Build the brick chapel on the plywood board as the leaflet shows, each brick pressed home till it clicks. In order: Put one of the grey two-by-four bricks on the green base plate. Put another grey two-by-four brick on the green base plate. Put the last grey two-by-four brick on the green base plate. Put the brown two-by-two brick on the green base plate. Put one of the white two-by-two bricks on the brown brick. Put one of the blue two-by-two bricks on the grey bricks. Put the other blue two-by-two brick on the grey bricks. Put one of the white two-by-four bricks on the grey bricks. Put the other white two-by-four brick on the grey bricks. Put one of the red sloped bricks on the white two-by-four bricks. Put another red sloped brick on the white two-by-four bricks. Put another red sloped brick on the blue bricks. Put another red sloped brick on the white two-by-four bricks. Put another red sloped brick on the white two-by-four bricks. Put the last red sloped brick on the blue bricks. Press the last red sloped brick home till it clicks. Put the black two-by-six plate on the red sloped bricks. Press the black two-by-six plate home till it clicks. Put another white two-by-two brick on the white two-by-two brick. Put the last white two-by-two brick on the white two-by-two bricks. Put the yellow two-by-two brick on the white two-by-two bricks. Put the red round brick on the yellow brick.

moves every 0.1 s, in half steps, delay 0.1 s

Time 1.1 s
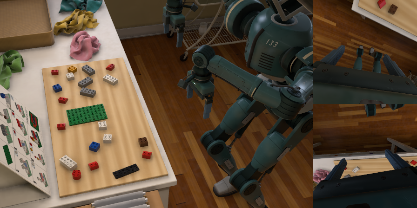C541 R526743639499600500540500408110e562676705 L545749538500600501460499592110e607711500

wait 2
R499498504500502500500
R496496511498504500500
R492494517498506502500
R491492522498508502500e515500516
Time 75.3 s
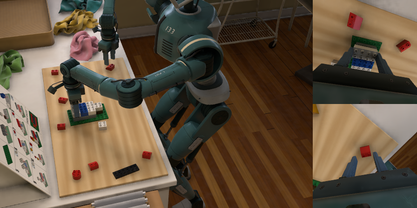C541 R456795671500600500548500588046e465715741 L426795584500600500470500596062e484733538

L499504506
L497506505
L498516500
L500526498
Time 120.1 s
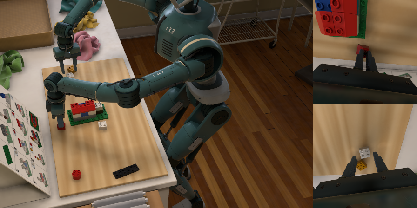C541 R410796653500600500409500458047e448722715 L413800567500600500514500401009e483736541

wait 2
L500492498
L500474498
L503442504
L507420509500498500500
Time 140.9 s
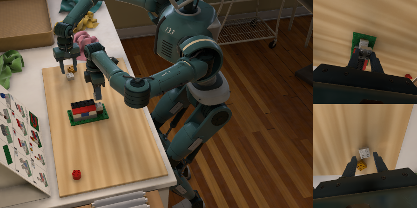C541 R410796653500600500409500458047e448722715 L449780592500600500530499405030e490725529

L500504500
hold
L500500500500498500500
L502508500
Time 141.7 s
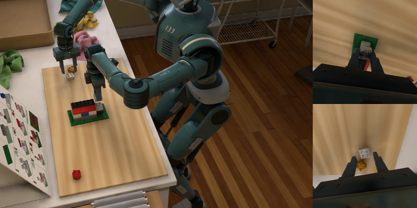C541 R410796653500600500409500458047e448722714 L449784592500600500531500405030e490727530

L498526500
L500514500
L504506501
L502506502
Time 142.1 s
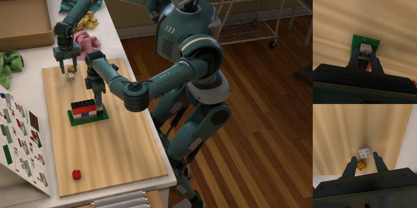C541 R410795653500600500409500458047e448721714 L449790592500600500531500405030e490730530

L499506504
L496506503
L494506501
L497506494
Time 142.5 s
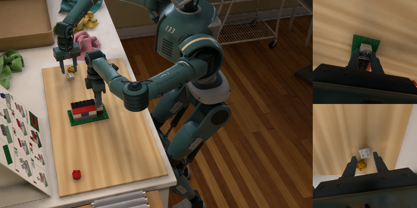C541 R410796653500600500409500458047e448722714 L449790592500600499531499405030e489730530

L499506492
L503506491
L505508493
L504516497
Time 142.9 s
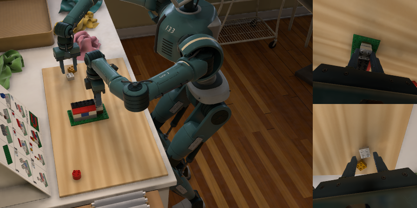C541 R410796653500600500409500458047e448722714 L448790592500600500531500405030e490731530

L500522502
L500524502
L500526502
L502528502
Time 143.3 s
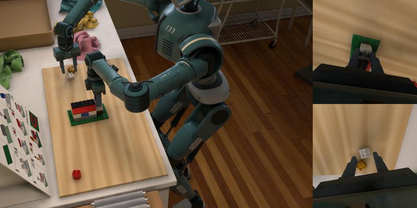C541 R410795653500600500409500458047e448721714 L449791592500600500531500405030e490731530

hold
hold
R498514500 L502516502
R498526500 L500504502
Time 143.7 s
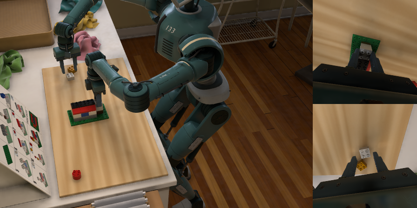C541 R410795653500600500409500458047e448722714 L449791592499600499531500405030e490731530

R498532500 L500502502
R500532498500502500500
R500526500
R498516500
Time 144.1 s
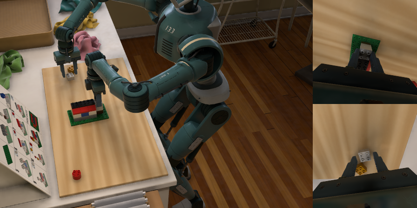C541 R410802653500600500409500458047e448725714 L448791592500600499531500405030e490731530

hold
R500502500
R500502500500500500471 L502502500500500500513
hold
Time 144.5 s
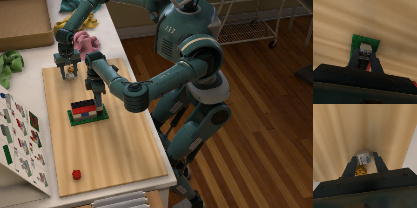C541 R410804653500600500409500459047e448725713 L448791592500600499531500405030e490731530

R500500500
hold
hold
hold
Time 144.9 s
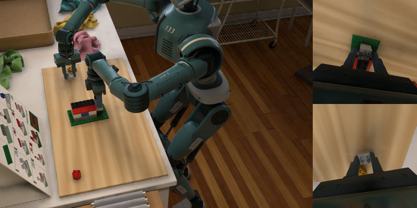C541 R410804653500600500409500459031e448726713 L449791592500600499531500405043e490731530

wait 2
R500486500 L498484500
R502468500500498500500 L498466498500500500503
R509454491500494500500 L498458486
R517450475500484500500 L495462466
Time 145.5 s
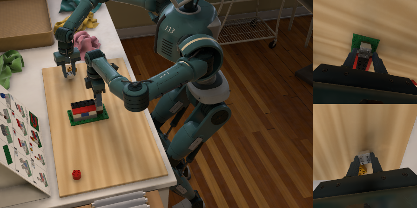C541 R410801653500600500409500458031e448724714 L448788592500600499531500405046e490729530

R534458444500464500500 L490476433
R551468420502446500500 L485492401
R563472404502434500500 L482506381500502498500
R566474399500430498500 L481512373
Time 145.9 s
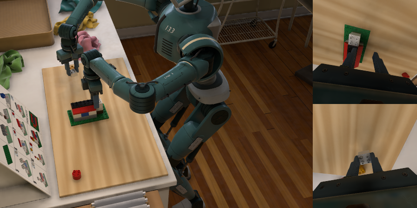C541 R417791642500600500422500437031e447720708 L446782578500600500531500405046e497727522

R568474397500428498500 L479514372
R568474397500428498500 L479516372
R568474397500428500500 L481518369
R566476399500428500500 L481518371500502500500e530502481
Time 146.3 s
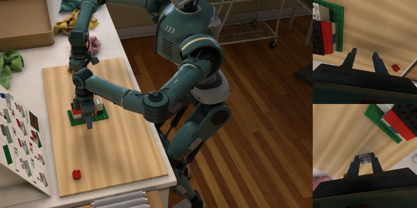C541 R431785619500600500466500406031e445718691 L442785551500600500530500405046e507729514

R562484402500430500500e513494409 L479520374e521500489
R556494413498436498500e516498417 L480522376
R543500435498450498500 L482524379
R526500460500468500500 L484524391498502500500
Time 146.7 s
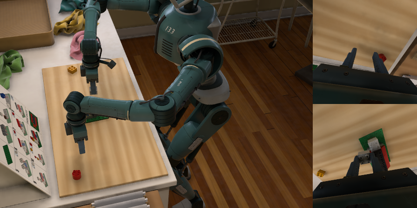C541 R443782600500600501511501401031e447717672 L439789526500600500530500404046e512730511

R512500482500486500500 L487518423
L491512455
L495506481
L497502494
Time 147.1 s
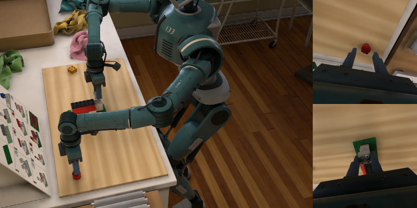C541 R449782592500600500531500405031e448718667 L436794505500600500529500404046e510732513

hold
hold
hold
hold
R500510498
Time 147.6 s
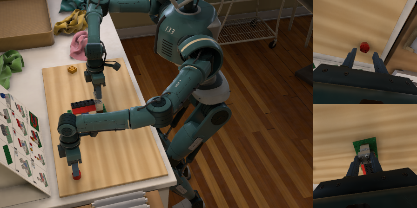C541 R448782593500600500531500405031e448718667 L435794504500600500529500404046e509732513

R502518498500502500500
R500526498
R500526498
R502518500
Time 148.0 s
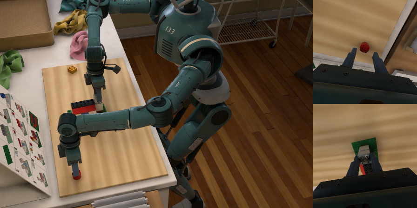C541 R448786592500600500530500405031e448720666 L435794504500600500529500404046e509732513

hold
R502504502
R499504504
R496504503
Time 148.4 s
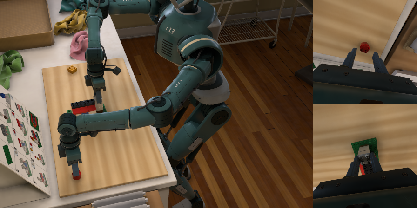C541 R448787592500600500530500405031e448720666 L435794504500600500529500404046e509732513

R496504501
R495504497
R497504494
R499504494
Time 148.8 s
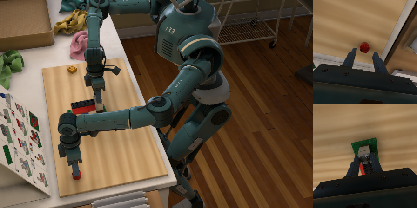C541 R448787592501600500530500405031e448721666 L435794504500600500529500404046e509732513

R503506495
R502514498
R500524500
R500526500
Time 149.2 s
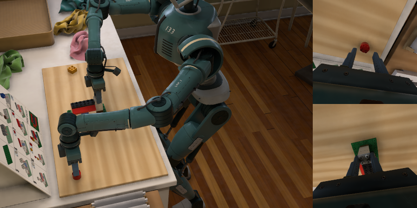C541 R448787592500600501530501405031e448721665 L435794504500600500529500404046e509732513

R500528500
R500530500
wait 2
R500516500
R500506500500500498513
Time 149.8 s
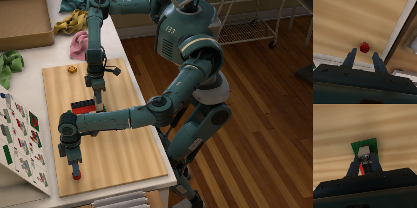C541 R448788592500600500530500405031e448721666 L436794504500600500529500404046e509732513

R500504500
R500504500500500500500
hold
R500496500
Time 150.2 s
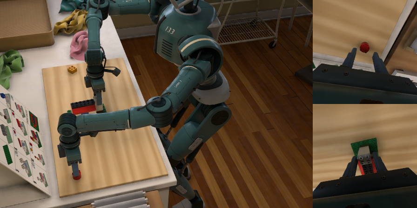C541 R448788592500600500530500405044e448721666 L435794504500600500529500404046e509732513

R500484500
R498472502
R494466515500506500500
R485468533500512500503
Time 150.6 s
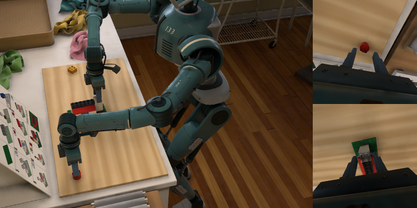C541 R448785592500600500530500405044e448720666 L435794504500600500529500404046e509732513

R468480559500522500500
R456496583500532500500
R446512601500540500500
R445520605500540500500
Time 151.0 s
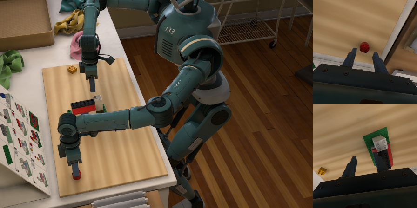C541 R442781604500600500515500401047e446717679 L435794504500600500529500404046e509732513

R447524605502540500500
R447526605502540500500e505504590
R445524605500540500500e511504587
R443522606500542500500e514510583
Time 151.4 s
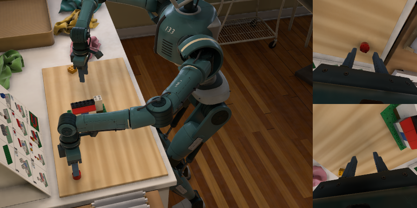C541 R429786630500600500480500402047e445718700 L435794504500600500529500404046e509732513

R445524605500542500500e520510580
R445526605500540500500
R450526596500538500500
R454524586502536500500
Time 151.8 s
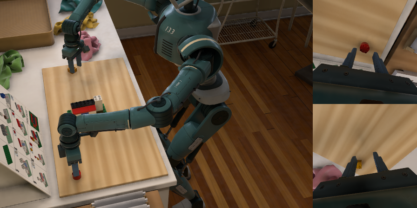C541 R418791651500600499455499411047e449721717 L435794504500600500529500404046e509732513

R467520564502528500500
R480512539500518500500
R490504518
hold
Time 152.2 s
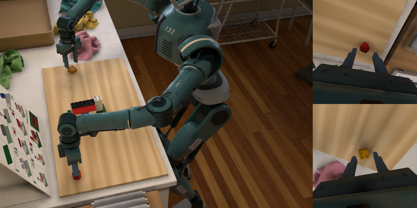C541 R411795666500600500436500423047e453723725 L435794504500600500529500404046e509732513

hold
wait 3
R500500498
hold
hold
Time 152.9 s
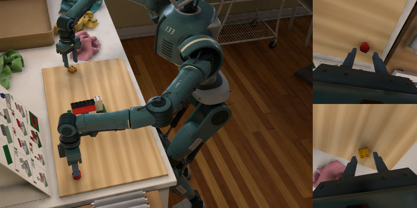C541 R411795666500600500436500423047e453723725 L435794504500600500529500404046e509732513

hold
R502514502500502500500
R503526506
R501534506
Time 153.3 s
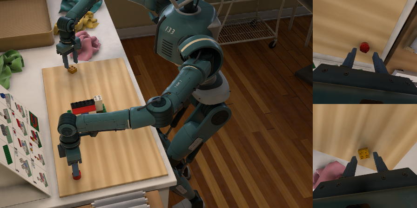C541 R411797666500600500436500423047e453724725 L435794504500600500529500404046e509732513

R500536502
R500528500
R500516500500500500471
R500506500
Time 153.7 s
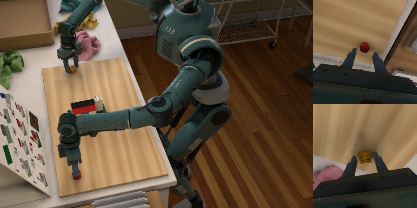C541 R411803666500600500436500423047e452727725 L435794504500600500529500404046e509732513

R500502500
hold
hold
R500486502
